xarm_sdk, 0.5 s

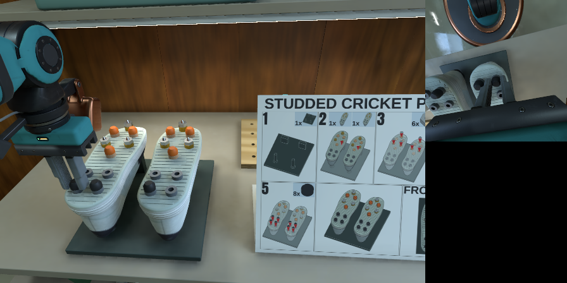R 330 -88 161, 0 0 -100, 30 95 0, 20. Base. Camera -83 -265 478, 82 -15 -55, -21 -98 -5
arm.set_servo_cartesian([330.5, -88.4, 160.8, -179.9, 0.2, 162.4])
arm.set_gripper_position(152)
base.move(0.0, 0.0, 0.0)

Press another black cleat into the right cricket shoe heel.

arm.set_servo_cartesian([330.9, -88.8, 165.3, -179.9, 0.1, 162.4])
arm.set_gripper_position(269)
base.move(0.2, 0.1, 0.0)
